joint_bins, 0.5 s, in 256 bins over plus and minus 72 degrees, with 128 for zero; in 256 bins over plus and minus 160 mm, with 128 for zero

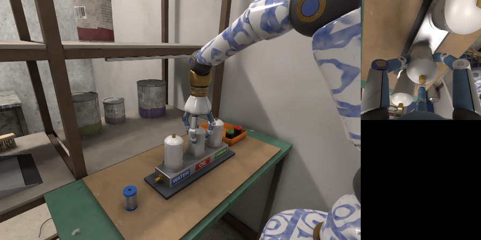R joints -13 26 -24 94 12 62 169, 533 -40 147, 0 0 -100, -100 6 0, 52, tips 0 -31 146, 32 17 146, -28 20 146. Torso joints 472. Base. Camera 151 445 460, 64 -67 -38, -72 -70 3

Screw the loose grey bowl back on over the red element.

118 130 115 128 135 129 132 67 128 128 128 127 130 128 126 126 128 128 128 128 128
